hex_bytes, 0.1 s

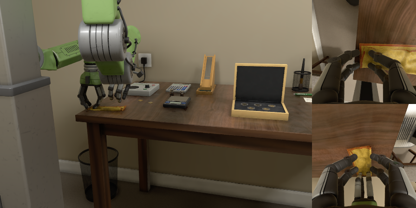R -166 302 1173, -23 97 7, -28 0 -96, 29, tips 18 -23 147, 18 23 147, -18 23 147, -18 -23 147. L -286 345 1206, -6 100 1, 98 6 -17, 19, tips 18 18 146, 18 -18 147, -18 -18 146, -18 18 147. Camera 1113, 0 28 96, 100 2 0

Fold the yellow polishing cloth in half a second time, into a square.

800800800800800800C328008008008008008008008008008008008008107BE8087D5800848CCC800800800800800800800800800800800800
